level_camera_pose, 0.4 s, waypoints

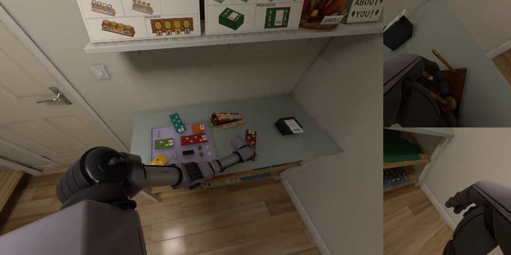R 352 655 -241, 0 100 0, 84 0 55, 96, tips 15 -12 123, 26 105 124, 5 106 125, -16 106 122, -40 102 103. L 356 799 356, 0 100 0, -95 0 -30, 16, tips 15 -25 108, 23 -68 110, 5 -44 73, -11 -40 65, -27 -38 59. Base. Head 65 54. Camera 802, 0 80 59, 100 0 0
R588664190500600500584500555096t500500500i500500500m500500500r500500500l500500500 L589700339500600500405500470016t500500500i500500500m500500500r500500500l500500500 B500500500 E500500

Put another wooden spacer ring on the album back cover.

L589689339500600500404500471017i499500500l500500501
